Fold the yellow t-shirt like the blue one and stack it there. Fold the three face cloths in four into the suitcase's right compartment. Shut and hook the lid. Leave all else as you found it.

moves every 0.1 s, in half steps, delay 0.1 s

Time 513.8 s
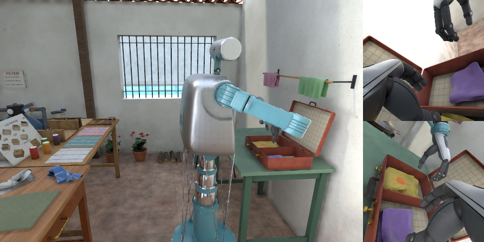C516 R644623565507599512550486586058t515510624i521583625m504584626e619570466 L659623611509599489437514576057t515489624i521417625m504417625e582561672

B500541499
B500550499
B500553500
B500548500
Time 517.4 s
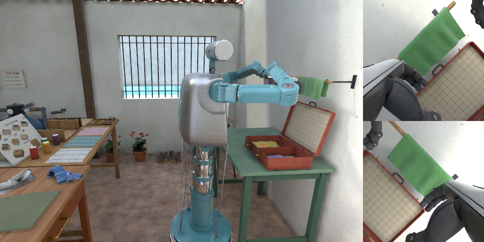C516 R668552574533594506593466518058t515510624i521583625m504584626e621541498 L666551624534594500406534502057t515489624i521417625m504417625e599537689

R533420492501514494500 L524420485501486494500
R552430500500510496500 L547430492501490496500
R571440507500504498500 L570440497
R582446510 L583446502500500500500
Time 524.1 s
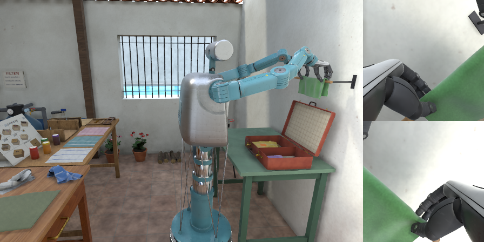C516 R712531576537593503592462508014t515530625i521559626m504560626e623526527 L709531623538593503408538492014t515470625i521441626m504441626e611525655

R502500500 L502502502m500505498
R506504499m501495498 Li500509497
R506504499 L506504501t501489497
R506502499
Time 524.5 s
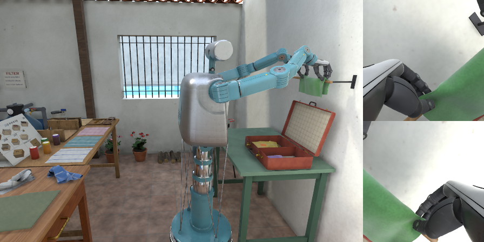C516 R712530576537593503592462508004t515536624i521555625m504556625e622525528 L708530623538593503408538492006t515465624i521444626m504444625e611524655

Rm500496499 L506502501i499509497m500503499
R504502501i500494498 Lt501488496
R504500500 L504500500m500503499
R504500500t501510497 L504500501i500509497
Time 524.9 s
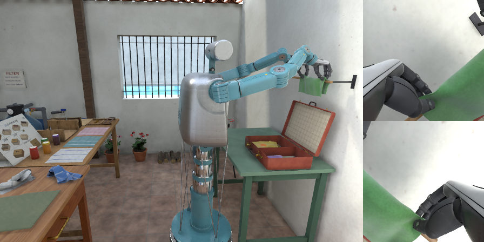C516 R712529576537593503592463508003t515536624i521554625m504555625e622525528 L708530623537593503408538492006t515466624i521445626m504445624e611524655

R504500500i499494498m500496499 L504498501
R504498500
Ri499493498 L504498500t501487496
R502500502
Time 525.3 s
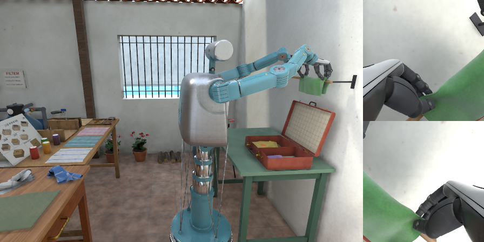C516 R712529576537593503592463508003t515536624i521554625m504554625e622524529 L709529623537593503408537492005t515466624i522446626m504446624e611523654

Rt502511497
Ri500493497m500496498
R502500500
hold
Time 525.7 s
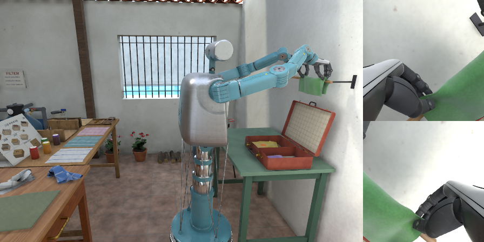C516 R712529576537593503592463508002t515536624i521554625m504554625e622524529 L709529623537593503408537492005t515466624i522446626m504446624e611523654

Rt502517494i499489496m501494498 Lt502481494i499512495m501504499
Rt503525490i498483493m501491496 Lt503473489i498518492m501507497
Rt503526489 Lt503472489
R502500500i500482492m500491496 L504498501t503472488i497518491m500507496
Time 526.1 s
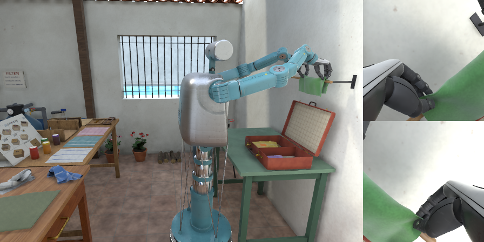C516 R712528576537593503592463508001t513537624i517553625m504553625e622524529 L708529623537593503408537492003t516465624i522446626m504447624e611523654

R502496500 L504496501
R502492500t505527489 L504494500m500508496
R502488502t503527488m501491495 L502490500i492516493
R500484500i495485493 L502486500i492515493
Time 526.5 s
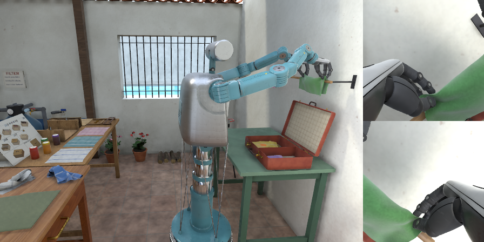C516 R713527576537593503592463508000t515537624i525550625m503552625e622523529 L709527623537593503408537492001t519464624i528448625m504447624e611523654

R500480500t503527488m501490495 L500480500m501507497
R500480500i496484492 L500476498t501473488i491515493
R500482500i500483492m502491496 L500480498
L500490500
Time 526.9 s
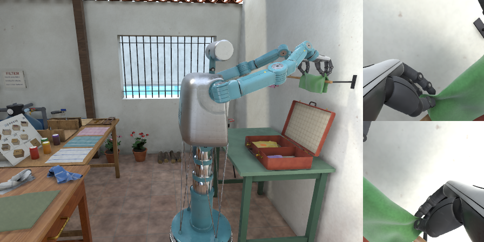C516 R713523576537593503592463508000t514537624i522551625m502552625e621521532 L709523623537593503408538492000t518464624i528449625m504448624e610520651

R500498500t504528488
R500500500 Lt501472488
hold
Rm500490495 Lm501507497
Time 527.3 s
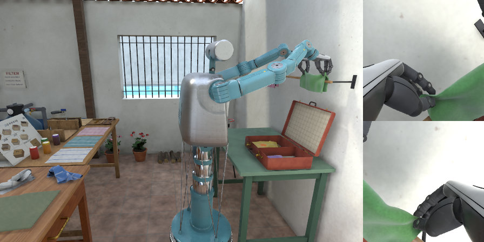C516 R713523576537593503592463508000t515538624i523551625m505552625e620520533 L709523623538593503408538492000t518463624i528449625m504448624e610519650

Li491516493
R500500498i496483492
hold
Li493517492
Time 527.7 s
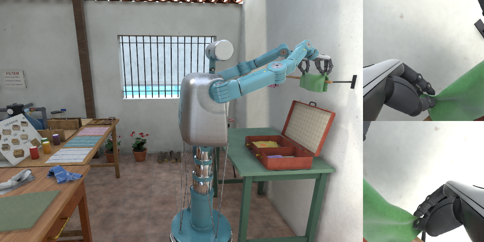C516 R712522576537593503592463508000t514538624i523551625m503552625e620520532 L709523623538593503408538492000t517463624i527448626m505449624e610519650

hold
Li495519491
Lt504472488
hold
hold
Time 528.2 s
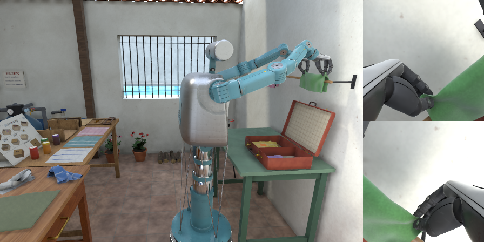C516 R712522576537593503592463508000t514537624i523551625m503552625e620520532 L709523623538593503408538492000t515463624i522447626m504449624e610519650

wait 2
R498488500 L498488500
R498476498 L496476500
R498468498 L496470500
R498468498500500498500 L496470502
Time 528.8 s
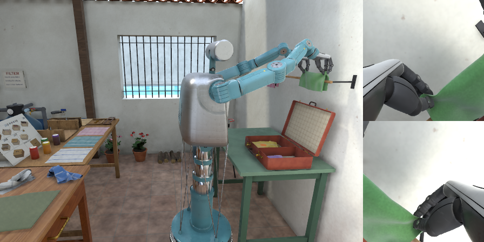C516 R712520576537593503592463508000t514537624i523551625m503552625e620518534 L709520623538593503408538492000t515463624i522447626m504449624e610518649

R494470499500500496500 L494468501500500498500
R490468499501500494500 L490466499501500496500
R490466499501502494500 L488466499501500494500
R488464497501502494500 L488464499501500492500e492482515
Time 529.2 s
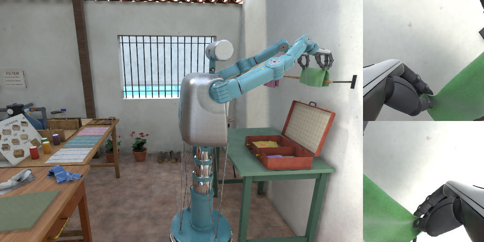C516 R711513576539592503592460508000t514537624i523551625m503552625e618515535 L707514623539592503408539492000t515463624i522447626m504449624e608514647

R486468500500500496500 L486468500
R484472498 L484472498
R484476498 L484476498
R484474498 L484476498
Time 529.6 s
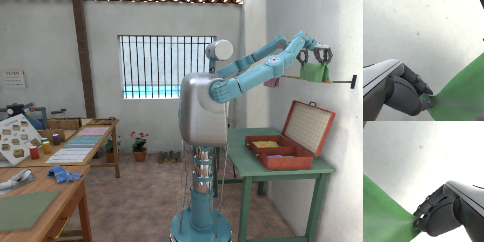C516 R708507575542591503590458507000t514537624i523551625m503552626e617512534 L704507623542591504410542492000t515463624i522447626m504448624e607511649

R482474498 L482474498
R480476498 L482476498
R480482498 L480482498
R475490497 L475488497
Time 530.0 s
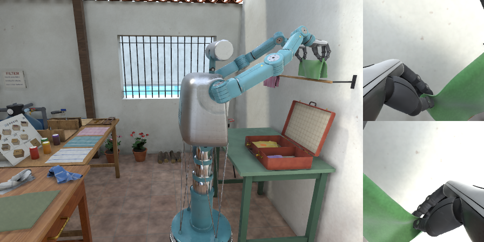C516 R705501575542591503590458508000t514537624i523551625m503552626e616509533 L701501623542591504410542493000t515463624i522447626m504448624e605508649

R473492497 L473492497
R473492495 L471492497
R471492497e499496474 L471492497
R473494497 L473492497
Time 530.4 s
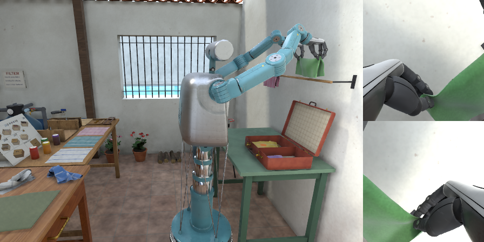C516 R699499575542591503590458507000t514537624i523551625m503552626e617509528 L695499622542591504410542493000t515463624i522447626m504448624e604508654

R484496498 L484496498
hold
hold
hold
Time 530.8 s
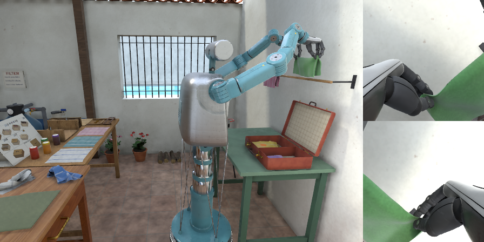C516 R695498574542591503590458507000t514537624i523551625m503552626e616509525 L692498622542591504410542493000t515463624i522447626m504448624e604508657

hold
R478504501 L476504499
R456510499 L454510500
R445514499 L444514501
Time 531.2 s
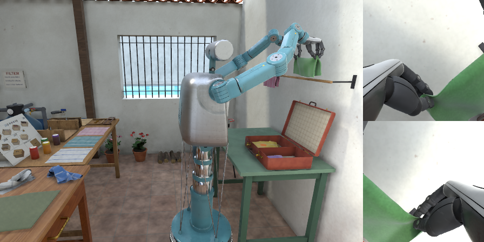C516 R694499575542591503590458508000t514537624i523551625m503552626e617509524 L690499622542591504410542493000t515463624i522447626m504448624e604508659

R445518499500498500500 L444518501
R452532504 L452532506
R459548511 L459546513e488522552
R464556517500500502500 L464554517
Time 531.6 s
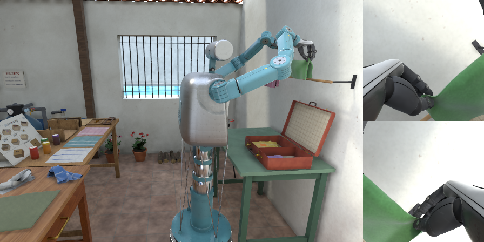C516 R683503575543590504590457508000t514537624i523551625m503552626e618513516 L679503623543590504410543493000t515463624i522447626m504448624e602512669

R464556517 L464556519
R462554517e506522487 L462556517
R464556517e505518489 L464558515
R472568518 L472568518499498504500
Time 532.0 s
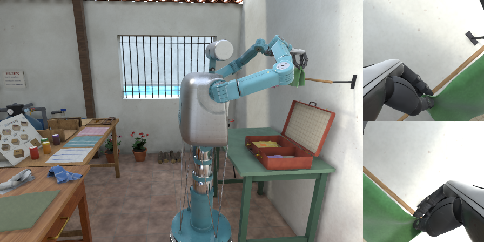C516 R675515579543590504590457508000t514537624i523551625m503552626e620519513 L671515626543590504410543493000t515463624i522447626m504448624e600518680

R482582520500500504500 L482580520
R489588522499500506500 L489588522500500504500
R489588524 L489590522500502504500e481542539
R487588524499500504500 L487588522499500504500
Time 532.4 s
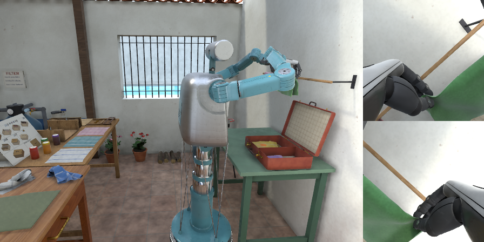C516 R671531583541591504591459508000t514537624i523551625m503552626e622527512 L666531630541591504409541492000t515463624i522447626m504448624e597528688

R485588524500500504500 L485586522499500506500
R485588522500500504500 L487588524
R488582520500500504500e505540505 L489582522500500504500
R492552513e502522504 L492552513
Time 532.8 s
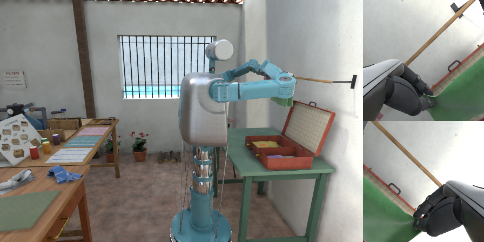C516 R668550588539592504592461508000t514537624i523551625m503552625e624537514 L663550635538592503408538492000t515463624i522447626m504448624e593537696

L494518503
hold
hold
L502500500
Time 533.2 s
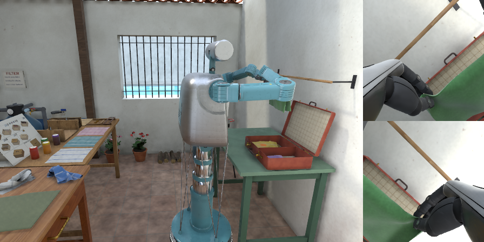C516 R666556589538592504592462508000t514537624i523551625m503552625e624540514 L662556637537593503408538492000t515463624i522447626m504448624e591540698

hold
hold
B500505500
B500515500
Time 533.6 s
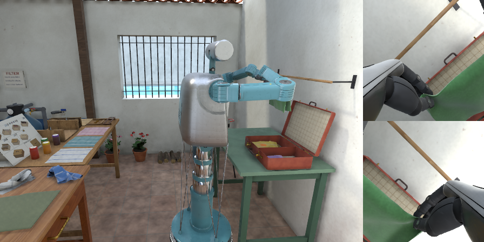C516 R666556589538593504592462508000t514537624i523551625m503552625e624540514 L662556637537593503408537492000t515463624i522447626m504448624e591540698

B501528500
B501539499
R501500508498500500500 B501548499
B501556499
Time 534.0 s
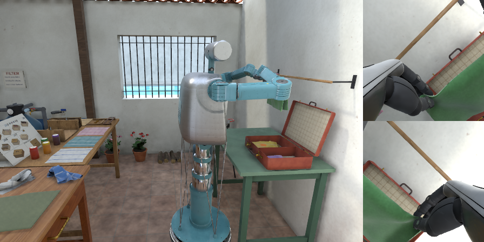C516 R666556600538593504592462508000t514537624i523551625m503552625e624540525 L662556647537593503408537492000t515463624i522447626m504448624e591540709

B501561499
B501563499
B501564499
B501562499
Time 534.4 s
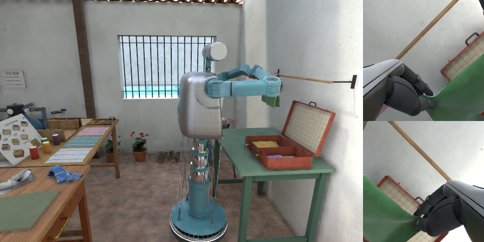C516 R664556626538593503592462508000t514537624i523551625m503552625e622540551 L660556673537593503408537492000t515463624i522447626m504448624e589540734

B501558499
B501551500
B501543500
B501533500
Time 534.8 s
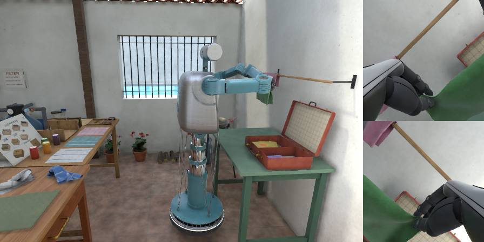C516 R662556652538593503592462508000t514537624i523551625m503552625e620540577 L658556699537593503408537492000t515463624i522447626m504448624e588540760

B500522499
B500511499
hold
hold
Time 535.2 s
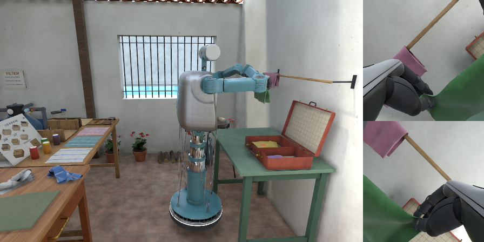C516 R662556662538593503592462507000t514537624i523551625m503552625e619540587 L658556710537593503408537493000t515463624i522447626m504448624e587540771

hold
hold
hold
hold
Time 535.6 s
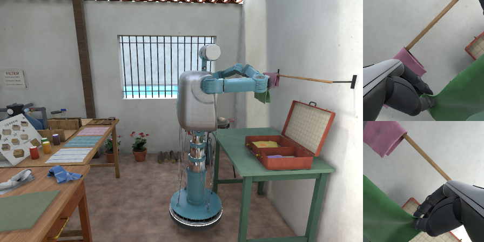C516 R662556661538593503592462507000t514537624i523551625m503552625e619540587 L658556709537593503408537493000t515463624i522447626m504448624e587540771

hold
hold
hold
hold
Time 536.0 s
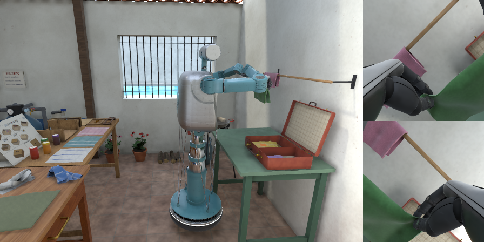C516 R662556662538593503592462507000t514537624i523551625m503552625e619540587 L658556709537593503408537493000t515463624i522447626m504448624e587540771

hold
hold
hold
R501536512500500502500 L501536512500500502500
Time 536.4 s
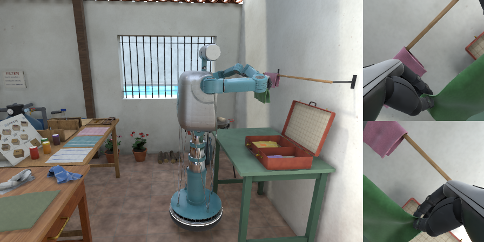C516 R662556662538593503592462507000t514537624i523551625m503552625e619540587 L658556709537593503408537493000t515463624i522447626m504448624e587540771

R503574524499500506500 L503574524499500506500
R504592530499500508500 L504592530499500508500
R504590530499500506500 L504590530499500506500
R505588526501500506500e498540520 L503590528499500506500m500508497e476532517
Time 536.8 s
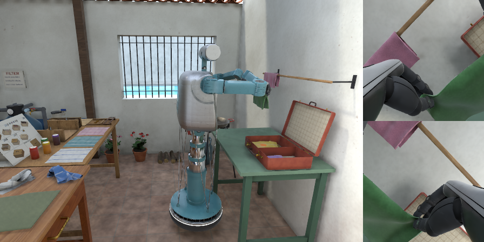C516 R662571666534594502594466507000t514537624i523551625m503552625e620546590 L658571714534594503406534492000t515463624i522447626m504449624e584546774

R503588528501498506500e496538521 L503588528499500506500i497520491
R503590528499498506500e495540523 L504588530501500506500
R504590530499500506500e493542525 L504590530501500506500
R505588528501500506500e493542527 L504590530499498506500i496520491
